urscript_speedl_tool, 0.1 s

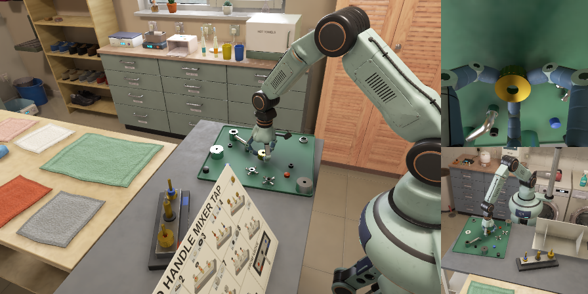R 135 715 914, 0 100 -1, -78 -1 -63, 38, tips 0 -29 133, 23 12 131, -23 13 131. Base. Camera 738, -3 59 81, 100 5 0

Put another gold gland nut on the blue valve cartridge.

speedl(in_tool([-0.020, 0.189, -0.112, 0.00, 0.00, -0.79]), a=5)
rq_move(214)
set_thumb([0.000, 0.000, 0.000])
set_index([0.000, 0.000, 0.000])
set_middle([0.000, 0.000, 0.000])
set_base([0.000, 0.000, 0.00])
